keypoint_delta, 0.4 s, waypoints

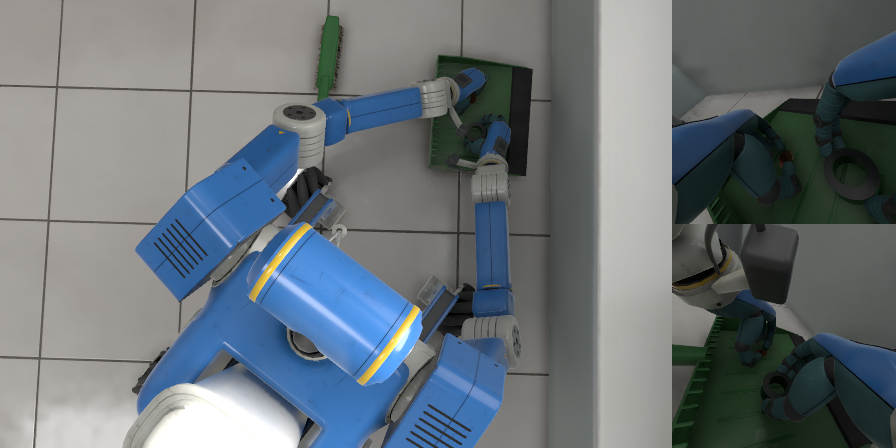R 287 1904 392, -29 90 33, 64 -7 76, 39, tips 16 16 124, 21 71 126, 4 70 125. L 278 1922 469, 18 97 -14, -64 0 -77, 10, tips 18 -29 107, 18 -64 108, 6 -45 64. Base. Camera 1926, -1 100 10, 100 1 0

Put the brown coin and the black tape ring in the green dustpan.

R500500500493501491507500508t500494500i500507500m500508500 L500500500496500495504500505t500504500i500495500m500500500 B500500500
